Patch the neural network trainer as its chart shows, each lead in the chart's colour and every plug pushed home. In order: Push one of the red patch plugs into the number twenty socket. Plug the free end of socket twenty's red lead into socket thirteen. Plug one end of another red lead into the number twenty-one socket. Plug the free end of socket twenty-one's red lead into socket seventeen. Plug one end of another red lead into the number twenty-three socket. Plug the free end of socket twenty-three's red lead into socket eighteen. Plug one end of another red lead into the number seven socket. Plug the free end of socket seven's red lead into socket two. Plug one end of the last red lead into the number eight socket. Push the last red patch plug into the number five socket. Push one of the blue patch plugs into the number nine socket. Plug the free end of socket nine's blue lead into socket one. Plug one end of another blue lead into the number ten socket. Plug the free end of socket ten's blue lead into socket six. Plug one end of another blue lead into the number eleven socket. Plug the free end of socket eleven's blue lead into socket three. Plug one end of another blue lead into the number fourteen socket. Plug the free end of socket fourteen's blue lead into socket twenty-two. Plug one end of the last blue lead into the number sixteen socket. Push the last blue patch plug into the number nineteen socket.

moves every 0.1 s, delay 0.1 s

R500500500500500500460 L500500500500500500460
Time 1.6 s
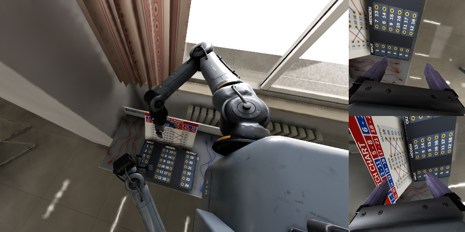C561 R483679324500600500475500403094e532580369 L451682265500600500475500403094e496649190 E424561

R500503497500500500460 L498502498500500500460
R499507493500500500460 L496506494500500500460
R499515485500499500460 L491512487500501501500
R499524476500499500460 L485519481499503502500
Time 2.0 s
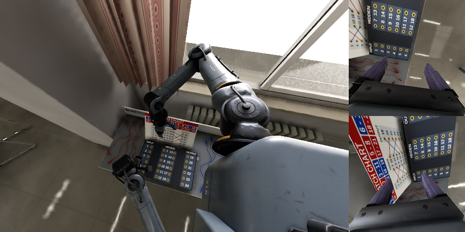C561 R482681322500600500475500403067e531581368 L450684263500600500475500403087e496649189 E424561

R500534467499498501464 L480527473498507504460
R502540460499496501500 L476532467498511507460
R507543456498493501500 L476535463497515510473
R512544455498491502500e478532481 L477534462495519513500
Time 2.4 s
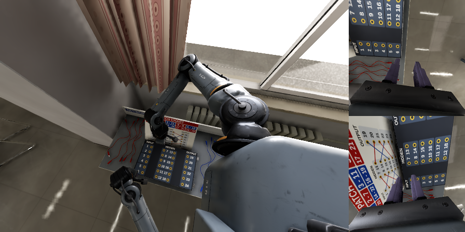C561 R483697306500600499480499402024e520591364 L440697250492600498463495407029e497651180 E424561

R518543457498490502500e483531481 L482533461495522514500
R521540458497489503500e489531480 L485531460494524514500
R525538457496488503500 L490529458494527513500
R528536458496488502500 L494528457493529511500
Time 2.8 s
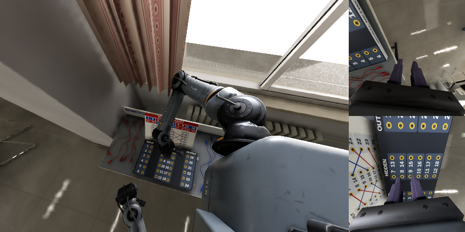C561 R490713289497600496494495400024e512605355 L433709235472596495439479423024e493651159 E424561

R532535458495488501500 L499527455492530509500
R535532459493488501500e503527482 L502524455492530508500
R538529460492492499500e503525481 L507522454493530506500
R540526461493497496500e504526478 L510520452493531503500
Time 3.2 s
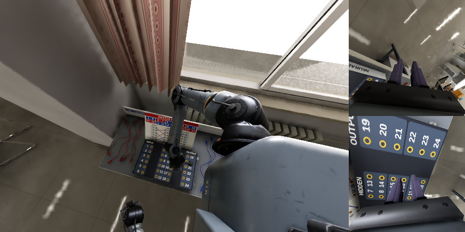C561 R503731269497599486514486402024e509619346 L429723213456590502415459466024e482643134 E424561

R543523461494501493500e506528475 L514517451493532502500
R545521461496504490500e508529473 L517514451492532501500
R547518462499506489500e510529470 L521510452493531499500
R548514463500507489500e513527468 L522507453495531497500
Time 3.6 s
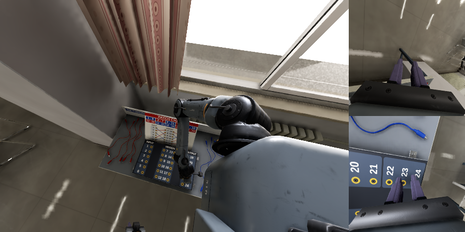C561 R522737250509597478509478403024e511627333 L437725189458590513412456515024e478624113 E424561

R550511463501507489500e515525468 L524504453496532495500
R551508464502507488500e517524467 L527502455496532494500
R555504463502506487500e520523467 L528498456498531493500
R556502463502506487500e522520466 L532495456500530491500
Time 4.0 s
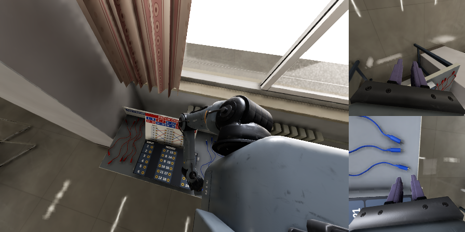C561 R547746235523595479495480402024e521643321 L450731171474593525427464558024e481613101 E424561

R551497466503506488500e523517467 L529490461503529490500
R551495468503505489500e524515467 L529486464505527489500
R553493467503505490500e525512467 L532483464508525490500
R553491467503504490500e526510467 L533480465512522490500
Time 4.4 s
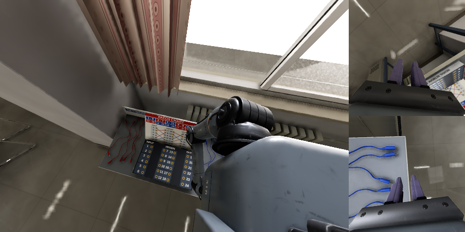C561 R571744219538591481484486402024e531651306 L464726153501594535453469583024e483599093 E424561

R553490467502503492500e527508468 L533477466512517491500
R552489468502503494500e527505469 L534474467511513493500
R548489471501502495500e524502471 L533475470508510495500
R541491475501501497500e521501475 L528478474505506497500
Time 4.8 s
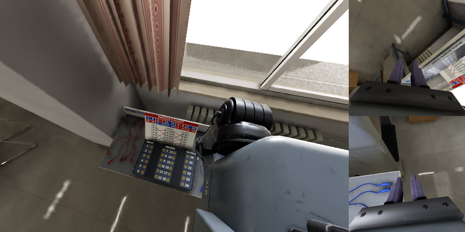C561 R595740205547586482477492403024e543654291 L479715137522585548470459586024e487586088 E424561

R530493482e516500481 L520483482503503498500
R519495488 L514489489
R509498495 L506495495
hold
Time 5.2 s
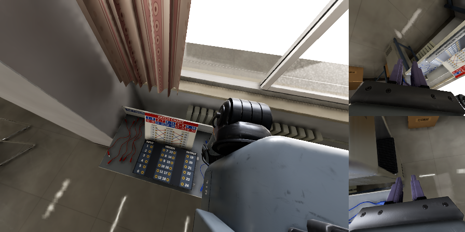C561 R603737198548586482477493403024e547655283 L484709130526583550473457586024e488578085 E424561

hold
hold
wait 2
B500500497
B499501492
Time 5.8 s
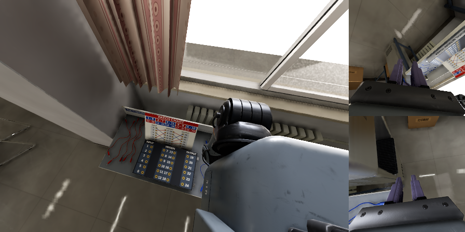C561 R606737197548586482477493403024e551654282 L487708130526583550473457586024e491577085 E424561

B499501486
B498501481
B498502476
B498503471
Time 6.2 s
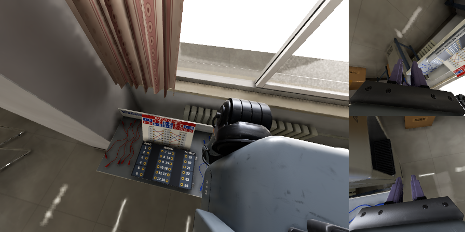C561 R607735193548586482475493403024e552652278 L487707127527583549474457586024e491575082 E424561

B497503466
R500500500 L500499500 B496503462
B496504457
B496504452
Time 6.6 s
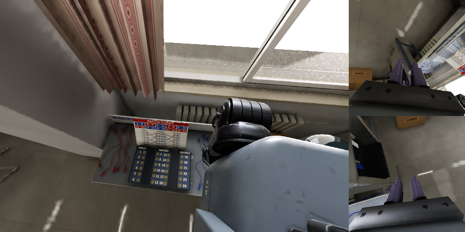C561 R605735195548586481474493404024e551652281 L484706131527583549476457587024e488575085 E424561

B496504447
B495505444
B495505440
B495505436
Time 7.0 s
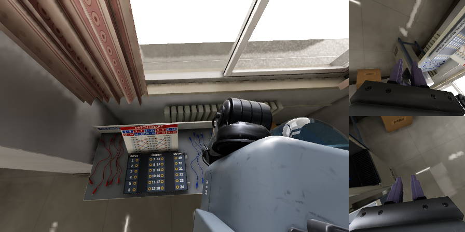C561 R610733196548586481474493404024e555651282 L490705132527583549475457587024e495574085 E424561

B494506432
B494506429
B494506427
B494507425
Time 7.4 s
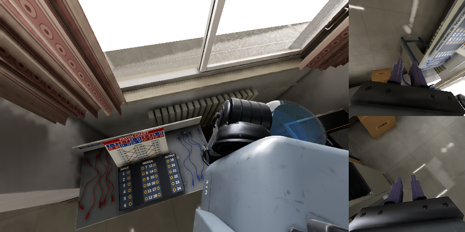C561 R606737195548586481474493404024e550654282 L485708131527583549475457587024e491577084 E424561

B494507423
B493507421
B493507418
B493507418
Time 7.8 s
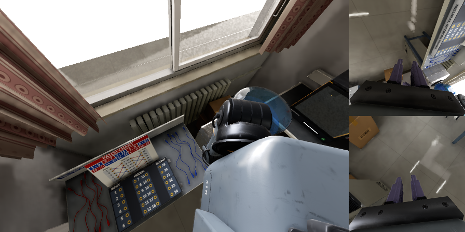C561 R606739193548586482475493403024e549656280 L485710128527583549474457586024e492579082 E424561

B493507417
B493507416
B493508415
B493508416
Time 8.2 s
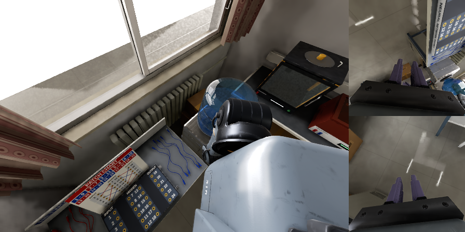C560 R602732198548586481473493404024e547650285 L481703135528583549476457587024e487572088 E424561

B493507416
B494507417
B494507419
B493507420
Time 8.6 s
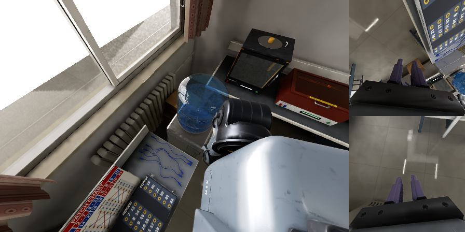C560 R604730198548586480473493404024e550648285 L483701135528583549476457587024e488570089 E424561

B493507422
B494507423
B494506426
B494506429
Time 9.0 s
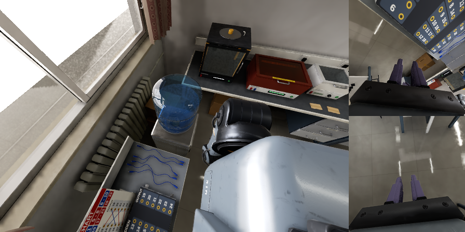C560 R606735196548586481474493404024e550652283 L485706132527583549475457587024e491575085 E424561

B494506432
B495506435
B495505438
B495505442
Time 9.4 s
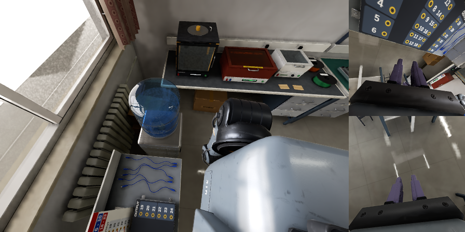C561 R603738194548586481474493404024e548655281 L482709130527583549475457587024e488578084 E424561

B495504446
B496504450
B496504454
B496504459
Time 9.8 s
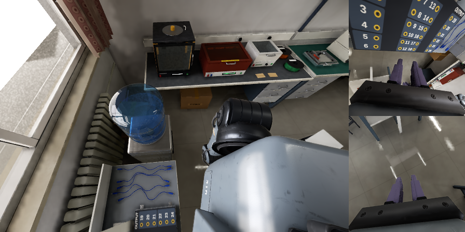C560 R607736197548586482476493403024e550653282 L487707131526583550473457586024e492576085 E424561

B497503465
B498502469
B498502474
B498502479
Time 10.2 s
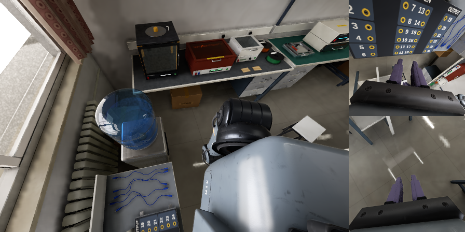C561 R606737199548586482476493403024e550654284 L486708132526583550473457586024e491577086 E424561

B498501484
B499501490
B500501495
hold
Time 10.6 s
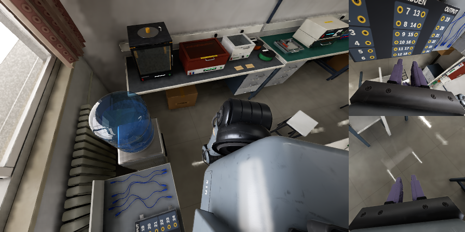C561 R602734195548586482477493403024e546651279 L483705128526583550473457586024e486574082 E424561

hold
hold
hold
hold
R500503500 L500503500
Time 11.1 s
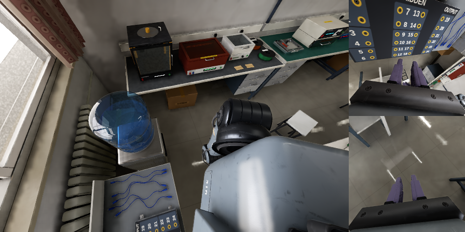C561 R602734195548586482477493403024e546651279 L483705128526583550473457586024e486574082 E424561

R500509500e500509500 L500509500e500509500
R500517500e500518500 L500517500e500517500
R500523500e500521500 L500523500e500523500
R500524500e500520499 L500524500e499524501
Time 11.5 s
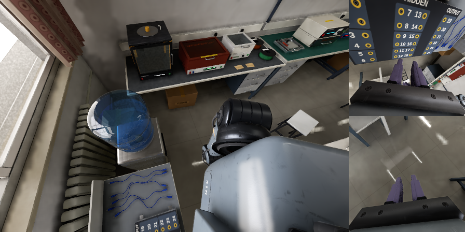C561 R607739199549586483478493403024e551656282 L489710130525583550472457586024e493579085 E424561

R500522500e500520499 L501523500e499522501
R500520500e500520500 L499520500e500520500
R500518500e500520501 L499518500e501518500
R500513500e500520503 L501513500e502513499
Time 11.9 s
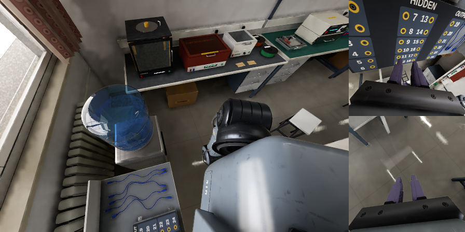C561 R600737195548586482476493403024e545653279 L481708128526583550473457586024e484577083 E424561

hold
hold
hold
hold
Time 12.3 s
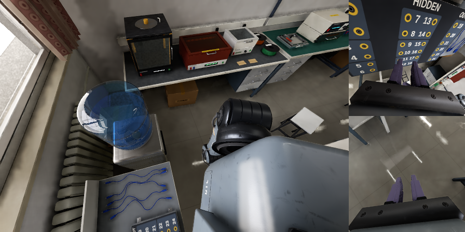C560 R604737197548586482476493403024e549654282 L484708130526583550473457586024e488577085 E424561

hold
E502500
E511501
E529502
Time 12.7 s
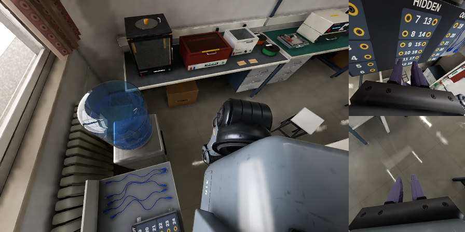C560 R604737197548586482476493403024e549655282 L484708131526583549473457586024e487577085 E425561

E552503
E577504
E600505
E622506
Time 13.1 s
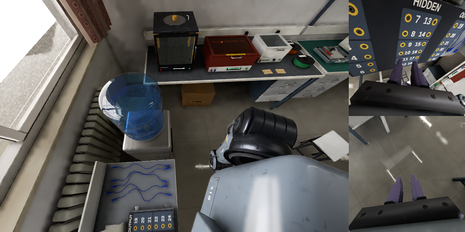C562 R598735175544586473459493409024e559653268 L468707131535583544490457590024e463576086 E439561

E640508
E656509
E667509
E674509
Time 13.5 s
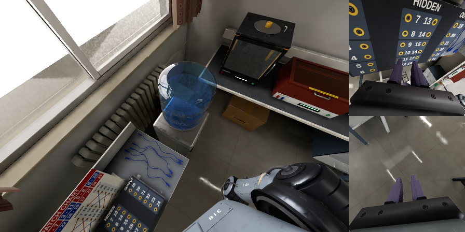C563 R552736135522586453415493447024e572654234 L420708171553583517541457580024e391577136 E474563

E678510
E677510
E672510
E663509
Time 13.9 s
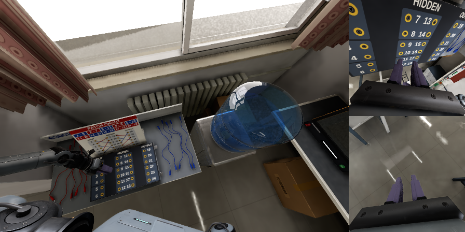C566 R467735127483586451403493522024e551653185 L398707245550583475586457529024e352576241 E519566

E650508
E634507
E614506
E592505
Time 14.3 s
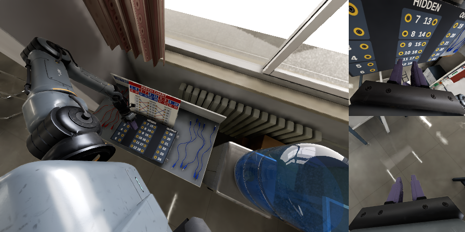C567 R406738174456586473438493578024e507655165 L427709309523583449584457468024e389578334 E553568

E567504
E542502
hold
hold
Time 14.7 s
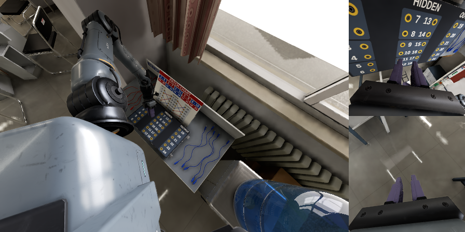C569 R391734211449586490469493595024e483651169 L457705331504583444568457441024e430574368 E573569

hold
hold
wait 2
L495500503
L488500507500500501500
